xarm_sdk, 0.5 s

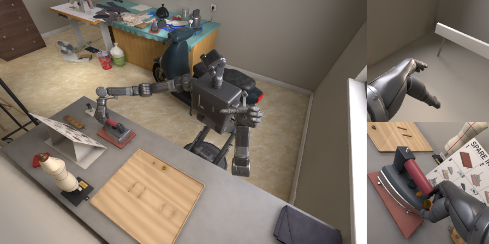R 575 -519 101, -2 1 -100, 79 62 -1, 20, tips 15 22 124, 15 72 125, 6 44 74, -10 40 66, -21 39 59. L 412 309 663, 84 -32 44, 0 -81 -59, 96, tips 15 12 123, 21 -106 124, 4 -106 125, -13 -107 122, -28 -104 102. Base. Camera 871 462 1088, -51 -44 -74, -67 74 3
right.set_servo_cartesian([574.5, -518.8, 101.0, -179.3, -1.0, 128.1])
right.set_gripper_position(181)
right.move_thumb(15.2, 22.2, 124.0)
right.move_index(15.5, 71.7, 125.0)
right.move_middle(6.5, 43.6, 73.7)
right.move_ring(-9.5, 40.1, 65.6)
right.move_little(-21.4, 39.1, 59.2)
left.set_servo_cartesian([411.6, 308.8, 663.2, -53.0, -42.8, -138.1])
left.set_gripper_position(850)
left.move_thumb(15.0, 12.0, 123.1)
left.move_index(21.1, -105.7, 124.2)
left.move_middle(4.0, -106.2, 125.3)
left.move_ring(-12.6, -106.9, 121.5)
left.move_little(-28.1, -104.4, 102.2)
base.move(0.0, 0.0, 0.0)

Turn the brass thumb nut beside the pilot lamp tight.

right.set_servo_cartesian([575.1, -518.6, 101.1, -179.3, -1.1, 128.0])
right.set_gripper_position(118)
right.move_thumb(15.3, 27.6, 124.0)
right.move_index(15.5, 67.1, 125.0)
right.move_middle(6.5, 43.6, 73.8)
right.move_ring(-9.6, 39.9, 65.3)
right.move_little(-21.2, 39.1, 58.8)
left.set_servo_cartesian([411.8, 308.9, 663.2, -53.0, -42.8, -138.1])
base.move(-0.1, 0.2, 0.0)
